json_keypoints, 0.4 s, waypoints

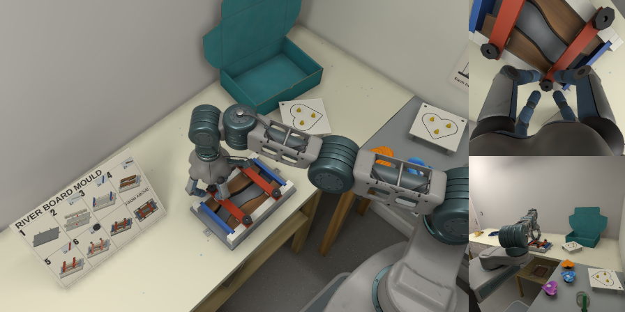R 580 125 68, 0 0 -100, 9 100 0, 42, tips 0 -30 157, 30 0 157, 0 31 157, -31 0 158. Base. Camera 110 435 1049, 43 -35 -83, -65 -76 -1
{"arm": {"points": [580.5, 124.6, 188.2, 577.2, 94.0, 68.1, 582.7, 156.0, 68.3], "thumb": [0.0, -30.3, 157.2], "index": [30.4, 0.0, 157.1], "middle": [0.0, 30.9, 157.3], "ring": [-31.0, 0.0, 157.6]}, "base": [0.0, 0.0, 0.000]}

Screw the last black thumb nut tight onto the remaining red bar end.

{"arm": {"points": [580.9, 124.4, 187.8, 602.3, 102.8, 67.6, 559.1, 147.7, 68.0], "thumb": [0.0, -30.2, 157.0], "index": [30.8, 0.0, 157.2], "middle": [0.0, 31.2, 157.3], "ring": [-30.7, 0.0, 156.8]}, "base": [-0.1, 0.0, 0.000]}
